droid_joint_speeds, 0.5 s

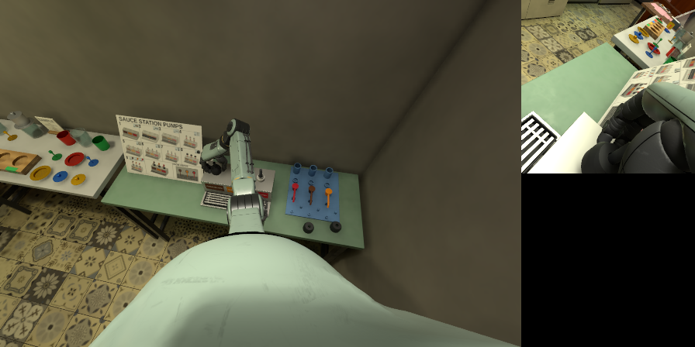R joints 1 36 58 36 -88 -80, 695 113 140, 0 -1 -100, 18 98 -1, 39, tips 19 27 148, 31 85 150, 8 85 150, -13 49 72. Torso joints 737. Base. Head -8 56. Camera 101 -10 945, 55 -8 -83, -14 -99 0

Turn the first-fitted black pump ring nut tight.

[-0.11, -0.44, 0.74, -0.49, 0.48, 1.40, 0.78, 0.002, -0.009, 0.001, 0.000, 0.005, 0.000, 0.000, 0.006, 0.000, 0.000, 0.004, -0.003, 0.000, 0.000, 0.000, 0.000, 0.00, 0.00]
